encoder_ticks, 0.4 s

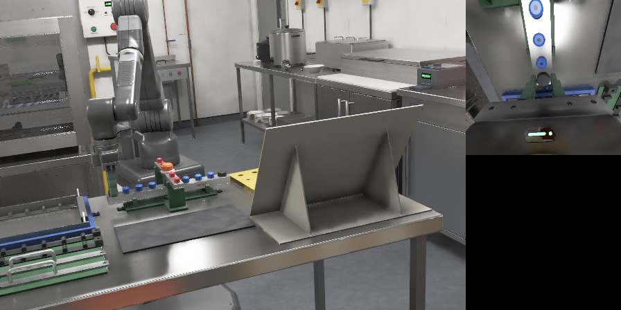R joints 30 37 93 0 51 70, 427 -290 63, 0 0 -100, 98 -19 0, 28. Torso joints 470. Base. Camera 1858 -686 524, -85 47 -26, 50 86 -8
2394,2465,3104,2049,2625,2847,28,470,0,0,2048

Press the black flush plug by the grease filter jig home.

2394,2460,3102,2049,2632,2847,0,470,0,0,2048
